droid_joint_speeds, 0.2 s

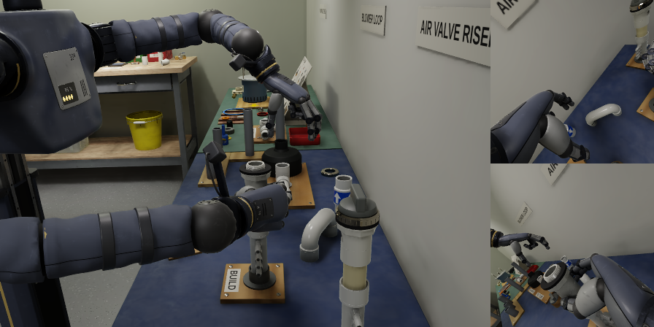R joints 39 51 -54 91 135 -39 -3, 526 -109 210, -31 90 -31, 94 33 0, 34, tips 15 20 124, 23 70 125, 6 70 125, -10 43 56, -22 41 51. L joints 96 41 -99 107 61 -62 61, 575 113 260, 0 -1 -100, -97 24 0, 84, tips 15 3 125, 24 -96 125, 7 -96 126, -10 -41 66, -21 -39 60. Torso joints 701. Base. Camera 639 -834 540, -17 92 -35, 99 16 -5

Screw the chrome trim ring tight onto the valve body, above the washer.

[-0.02, -0.01, 0.00, -0.02, 0.00, 0.00, -0.03, 0.80, 0.000, 0.000, 0.000, 0.000, 0.000, 0.000, 0.000, 0.000, 0.000, 0.000, 0.000, 0.000, 0.000, 0.000, 0.000, -0.04, 0.40, -0.16, -0.08, -0.09, 0.18, -0.09, 0.13, 0.000, 0.000, 0.000, 0.000, 0.000, 0.000, 0.000, 0.000, 0.000, 0.000, 0.000, 0.000, 0.000, 0.000, 0.000, 0.010, 0.000, 0.000, 0.00]
